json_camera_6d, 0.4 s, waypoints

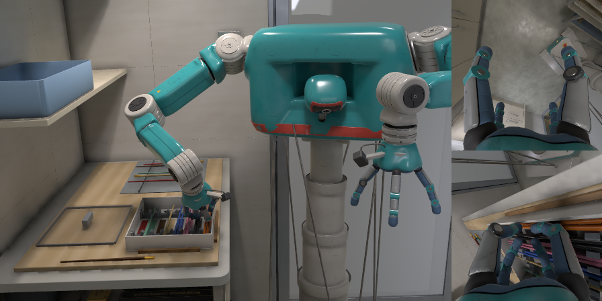R -62 171 1331, 18 61 77, -88 45 -15, 25, tips 0 -19 123, 18 0 122, 0 19 123, -19 0 123. L 320 102 907, 4 95 30, -94 -7 34, 126, tips 0 73 123, 73 0 123, 0 -73 123, -73 0 123. Base. Camera 1387, -4 -96 -29
{"right": {"position": [-0.062, 0.171, 1.331], "rotation": [0.439, 0.650, -0.620, -0.881, 0.449, -0.153], "gripper": 0.025, "thumb": [0.000, -0.019, 0.123], "index": [0.018, 0.000, 0.122], "middle": [0.000, 0.019, 0.123], "ring": [-0.019, 0.000, 0.123]}, "left": {"position": [0.320, 0.102, 0.907], "rotation": [-0.345, 0.291, -0.892, -0.938, -0.065, 0.341], "gripper": 0.126, "thumb": [0.000, 0.073, 0.123], "index": [0.073, 0.000, 0.123], "middle": [0.000, -0.073, 0.123], "ring": [-0.073, 0.000, 0.123]}, "base": [0.000, 0.000, 0.000]}

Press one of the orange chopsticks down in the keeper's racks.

{"right": {"position": [-0.066, 0.172, 1.331], "rotation": [0.438, 0.651, -0.620, -0.881, 0.447, -0.152], "gripper": 0.025, "thumb": [0.000, -0.020, 0.123], "index": [0.021, 0.000, 0.123], "middle": [0.000, 0.019, 0.123], "ring": [-0.019, 0.000, 0.123]}, "left": {"position": [0.320, 0.102, 0.907], "rotation": [-0.345, 0.291, -0.892, -0.938, -0.065, 0.341], "gripper": 0.126, "thumb": [0.000, 0.073, 0.123], "index": [0.073, 0.000, 0.123], "middle": [0.000, -0.073, 0.123], "ring": [-0.073, 0.000, 0.123]}, "base": [0.000, 0.000, 0.000]}
